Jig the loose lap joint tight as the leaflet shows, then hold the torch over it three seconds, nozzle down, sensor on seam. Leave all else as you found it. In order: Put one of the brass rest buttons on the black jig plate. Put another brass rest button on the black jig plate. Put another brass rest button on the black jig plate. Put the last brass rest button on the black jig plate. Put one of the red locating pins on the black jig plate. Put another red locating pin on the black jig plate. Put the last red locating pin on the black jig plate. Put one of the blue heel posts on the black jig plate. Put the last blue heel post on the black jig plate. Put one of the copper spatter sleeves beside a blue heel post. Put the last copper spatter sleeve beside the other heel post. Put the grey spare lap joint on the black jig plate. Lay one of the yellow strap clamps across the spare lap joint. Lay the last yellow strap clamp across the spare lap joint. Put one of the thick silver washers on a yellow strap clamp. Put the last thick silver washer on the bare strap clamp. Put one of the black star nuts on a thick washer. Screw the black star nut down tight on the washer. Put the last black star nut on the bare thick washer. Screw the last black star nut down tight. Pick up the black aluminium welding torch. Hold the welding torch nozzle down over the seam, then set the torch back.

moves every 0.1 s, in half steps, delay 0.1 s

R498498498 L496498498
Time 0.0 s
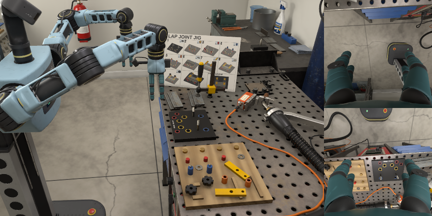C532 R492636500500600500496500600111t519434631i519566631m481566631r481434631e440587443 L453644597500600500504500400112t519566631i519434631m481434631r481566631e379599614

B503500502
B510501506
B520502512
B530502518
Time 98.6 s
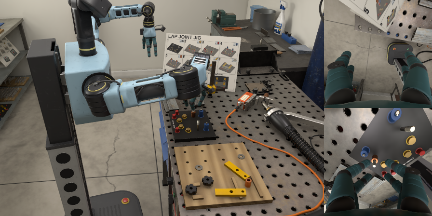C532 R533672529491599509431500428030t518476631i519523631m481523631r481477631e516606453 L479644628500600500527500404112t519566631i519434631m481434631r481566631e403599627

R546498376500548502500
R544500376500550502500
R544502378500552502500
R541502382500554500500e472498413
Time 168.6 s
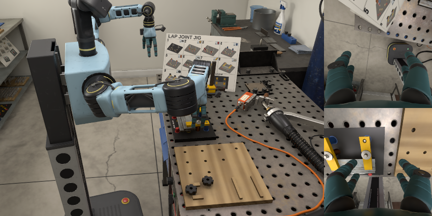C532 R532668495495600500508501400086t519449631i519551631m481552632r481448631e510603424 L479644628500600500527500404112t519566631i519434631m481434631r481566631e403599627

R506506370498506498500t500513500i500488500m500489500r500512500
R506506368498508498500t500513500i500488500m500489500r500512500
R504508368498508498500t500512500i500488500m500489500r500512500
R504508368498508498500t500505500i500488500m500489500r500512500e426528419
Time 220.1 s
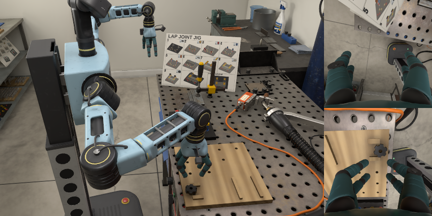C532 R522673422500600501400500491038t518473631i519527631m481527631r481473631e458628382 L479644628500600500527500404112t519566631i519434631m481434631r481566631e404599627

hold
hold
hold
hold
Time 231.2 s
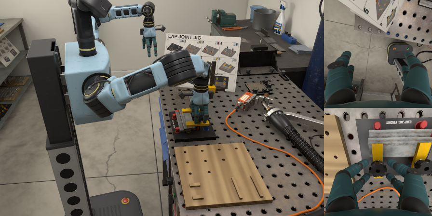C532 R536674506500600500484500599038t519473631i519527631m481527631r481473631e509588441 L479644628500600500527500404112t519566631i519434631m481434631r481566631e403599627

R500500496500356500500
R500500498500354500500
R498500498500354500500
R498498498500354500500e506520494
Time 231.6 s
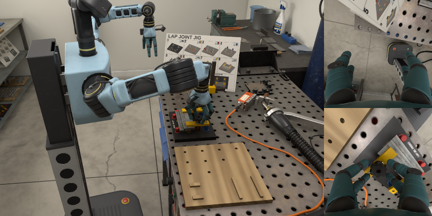C532 R537674506500600500416500554038t519473631i519527631m481527631r481473631e511593438 L479644628500600500527500404112t519566631i519434631m481434631r481566631e403599627

R498500498500354500500
R498498498500352500500
R498500498502352500500
R498498498502354500500e504516494
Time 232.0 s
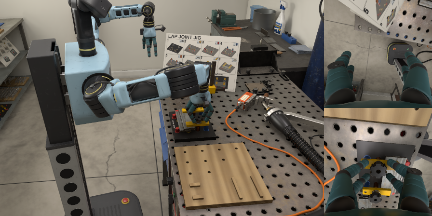C532 R536674506500600500404500470038t519473631i519527631m481527631r481473631e512596436 L479644628500600500527500404112t519566631i519434631m481434631r481566631e403599627

R498500498502354500500
R498500498500354498500
R498500498500352498500
R498500498500352500500e504514498
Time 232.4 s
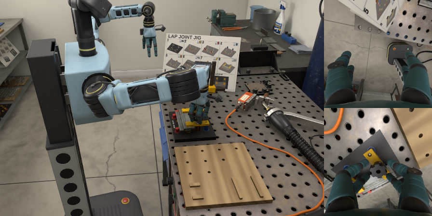C532 R536674506500600500461500408038t519473631i519527631m481527631r481473631e513599435 L479644628500600500527500404112t519566631i519434631m481434631r481566631e403599627

R500498496502354500500
R500500496502354500500
R498500496502354500500
R498500498500354500500e502512498
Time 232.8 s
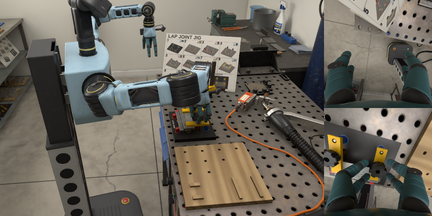C532 R537674506500600500545500411038t519473631i519527631m481527631r481473631e513602434 L479644628500600500527500404112t519566631i519434631m481434631r481566631e403599627

R498498498500354500500
R498498498500352500500
R498500498500352500500
R500500498502352500500e502508500
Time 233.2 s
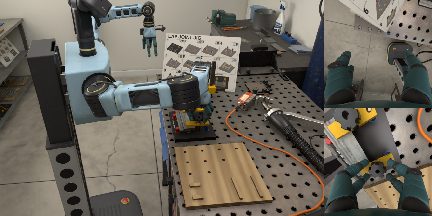C532 R536674506500600500597500477038t519473631i519527631m481527631r481473631e513604434 L479644628500600500527500404112t519566631i519434631m481434631r481566631e403599627

R500500498502354500500
R498500498500354500500
R498500498500360500500t500507500i500494500m500494500r500506500
R498498498500392500500t500513500i500488500m500488500r500512500
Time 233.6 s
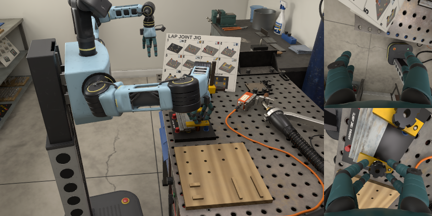C532 R536674506500600500581500559038t519473632i519527631m481527631r481473631e514606433 L479644628500600500527500404112t519566631i519434631m481434631r481566631e403599627

R500498498500432500500i500488500m500488500r500512500
R498498498500466500500t500504499i500495499m500495499r500505499
Rt500506496i500492496m500491496r500509496
R500500498t500511495i500484493m500485493r500517492
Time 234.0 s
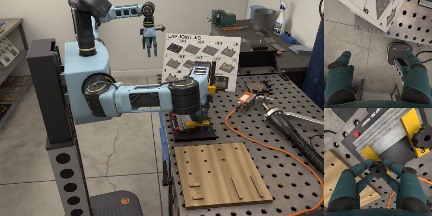C532 R536674506500600500551500586019t519483631i519518631m481517631r481482631e514607433 L479644628500600500527500404112t519566631i519434631m481434631r481566631e403599627

Rt500508496i500488495m500489495r500514494
Rt499508497i500488495m500490496
Rt499509497i500486494m500488495r500515494
R500498498500526500500t499511495i500482492m500485493r500519491
R500498498500572500500e498490500
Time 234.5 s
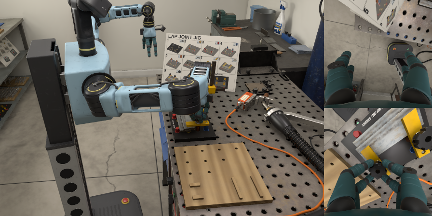C532 R536674506500600500550500587015t519484630i519516630m481514629r481484630e514607433 L479644628500600500527500404112t519566631i519434631m481434631r481566631e403599627

R500498498500614500500t500511496i500483493r500518492
R500496498500638500500
R500496498500646500500
R500496498500648498500e498486504
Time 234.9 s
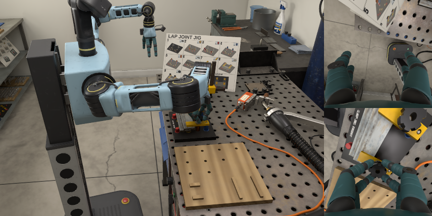C532 R536674506499600500587501549014t519485630i519515629m481514629r481484630e514606433 L479644628500600500527500404112t519566631i519434631m481434631r481566631e403599627

R500498498500648498500
R500498498500648498500
R500496498500648500500e498486504
R500496498500648500500
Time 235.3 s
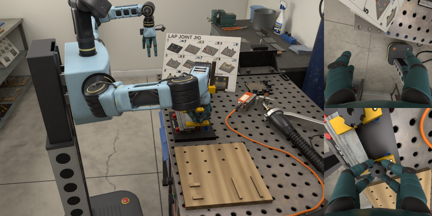C532 R536674505500600500593500464014t519485630i519515629m481514629r481484630e513604434 L479644628500600500527500404112t519566631i519434631m481434631r481566631e403599627

R500498498500648500500
R500498500500648498500e498484506
R500498500500648498500
R502496498500648500500
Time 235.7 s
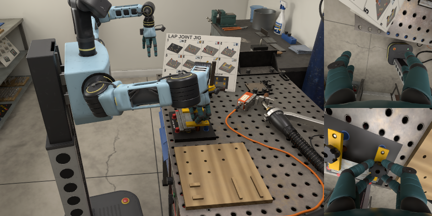C532 R536674505500600500533500406013t519485630i519515630m481514629r481484630e513602434 L479644628500600500527500404112t519566631i519434631m481434631r481566631e403599627

R502496498500648500500e498484510
R502498498500648500500
R502498498500648500500
R502498498500648500500e496480510
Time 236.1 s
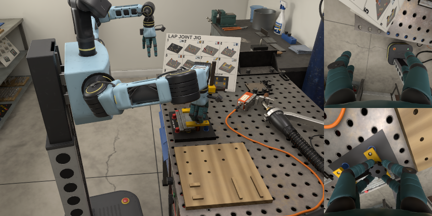C532 R536674506500600500449500414013t519486629i519515630m481514629r481485630e513600435 L479644628500600500527500404112t519566631i519434631m481434631r481566631e403599627

R502498498500648500500
R502498498500648500500t499509497i501482492
R500498498500648500500
R500496498500648500500
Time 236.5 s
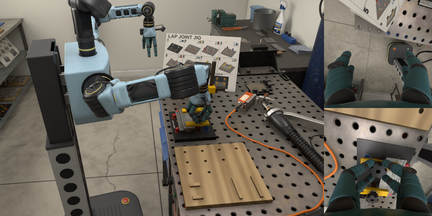C532 R536674506500600500401500484013t519486629i519516630m481515629r481485630e512597436 L479644628500600500527500404112t519566631i519434631m481434631r481566631e403599627

R500498496500648500500e493476514
R500498496500648500500
R500498496500648500500
R500498498500646500500
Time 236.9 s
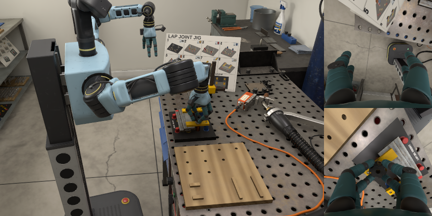C532 R536674506500600500424500565014t519486630i519516630m481515629r481485630e511593438 L479644628500600500527500404112t519566631i519434631m481434631r481566631e403599627

R500498498500626500500t499505498i500491496m500492497r500509496
R500496498500588500500t500501500i500501500m500501500r500501500
R500496498500550500500t500498500i500502500m500502500r500498500
Rt500496500i500504500m500504500r500496500
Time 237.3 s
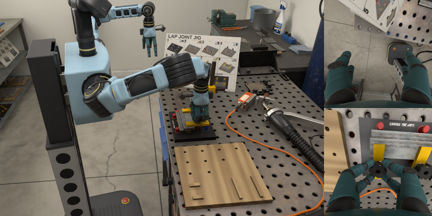C532 R536674506500600500489500599015t519485630i519517630m481516629r481484630e510590440 L479644628500600500527500404112t519566631i519434631m481434631r481566631e403599627

R500498498t500491500i500508500m500509500r500491500
Rt499489501i500510501m500510501r500490501
Ri500507501m500507501
Rt499497501i500503501
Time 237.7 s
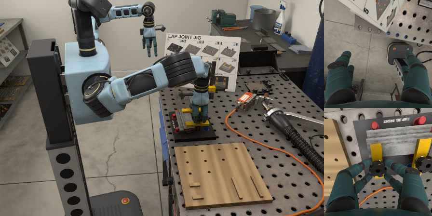C532 R537674506500600500498500600032t519476630i519524630m481523630r481477630e510589440 L479644628500600500527500404112t519566631i519434631m481434631r481566631e403599627

hold
hold
R498500498500452500500
R498500498500404500500
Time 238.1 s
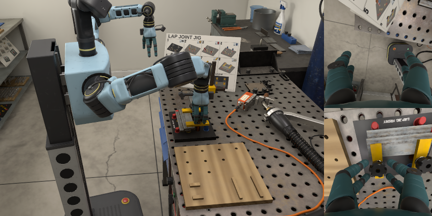C532 R537674506500600500497500600038t518473631i519527631m481526631r481473631e510589440 L479644628500600500527500404112t519566631i519434631m481434631r481566631e403599627

R498500496502368500500e508520490
R498500496502358500500
R498500496500354500500
R498500498500352500500
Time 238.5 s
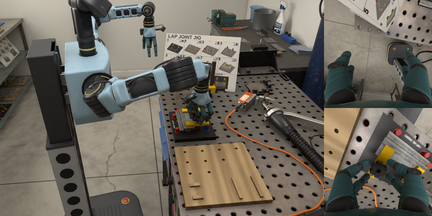C532 R536674505500600500430499571038t518473631i519527631m481526631r481473631e511592438 L479644628500600500527500404112t519566631i519434631m481434631r481566631e403599627

R500498498500352500500
R500498498502354500500
R498500498502354500500e504516494
R498500498502354498500
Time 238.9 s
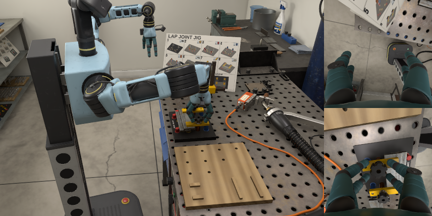C532 R537674506499600500400499492038t518473631i519527631m481526631r481473631e512596436 L479644628500600500527500404112t519566631i519434631m481434631r481566631e403599628

R498500498500352498500
R498498498500352498500
R498498498500352500500
R498500498500354500500
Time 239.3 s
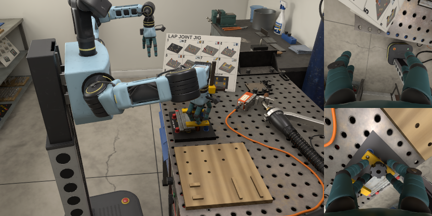C532 R537674506500600500442500419038t518473631i519527631m481526631r481473631e513599435 L479644628500600500527500404112t519566631i519434631m481434631r481566631e403599627

R498500498502354500500e502512496
R498500496502354500500
R498498496502352500500
R498498498500352500500
